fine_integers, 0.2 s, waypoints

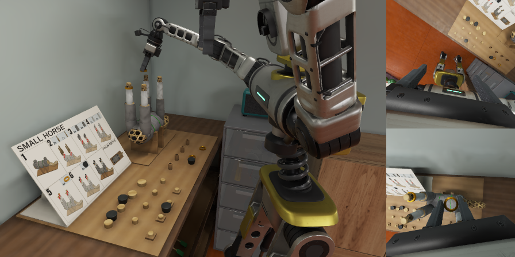R 498 -603 402, 41 -1 -91, -4 -100 -1, 34. L 274 56 582, 0 0 -100, 0 -100 0, 110. Base. Camera 333 674 648, -6 -92 -40, -100 5 3
49849,-60334,40162,30693,-693,6519,3379,27364,5560,58230,31404,-2,8,11000,0,0,0

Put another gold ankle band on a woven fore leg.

49367,-62800,39080,30641,-698,6499,3092,27381,5578,58190,31401,7,-1,11000,0,1,1
